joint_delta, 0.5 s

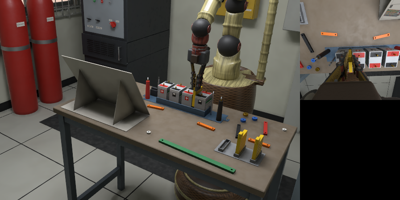R joints 5 -8 28 112 0 48 1, 466 -36 149, 0 0 -100, -11 -99 0, 12. Torso joints 186. Base. Camera 1799 413 713, -80 -42 -42, -47 88 2

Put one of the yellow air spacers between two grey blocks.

R501506508502500483498488 B500500500
